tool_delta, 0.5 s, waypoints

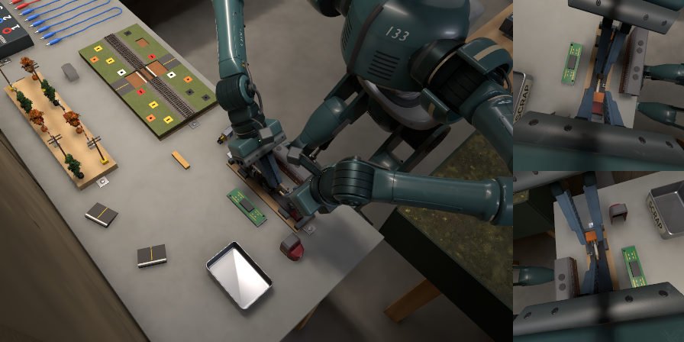R 65 731 443, 41 79 -46, -75 0 -67, 4. L 105 719 401, -33 87 37, 74 0 67, 18. Camera 789, 3 84 54, 100 -4 0

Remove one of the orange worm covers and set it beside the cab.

R477500455500491500527 L472435526500500500492
